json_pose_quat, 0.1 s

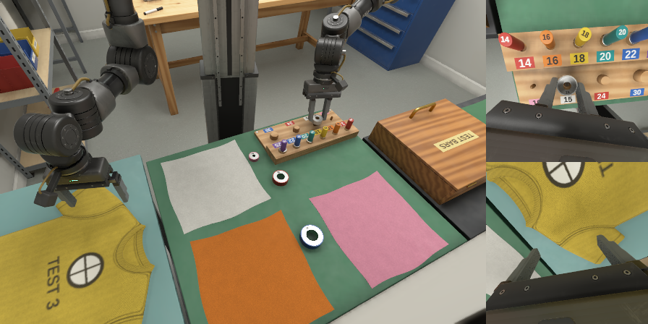R 409 -356 879, 0 0 -100, 0 -100 0, 110. L 131 281 848, 26 0 -97, 0 -100 0, 36. Base. Camera 772 -69 1406, -64 10 -76, 12 99 2
{"right": {"position": [0.409, -0.356, 0.879], "rotation": [0.000, 1.000, 0.000, 0.000], "gripper": 0.110}, "left": {"position": [0.131, 0.281, 0.848], "rotation": [0.000, 0.992, -0.001, 0.129], "gripper": 0.036}, "base": [0.000, 0.000, 0.000]}

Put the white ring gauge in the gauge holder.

{"left": {"position": [0.131, 0.281, 0.846], "gripper": 0.031}}
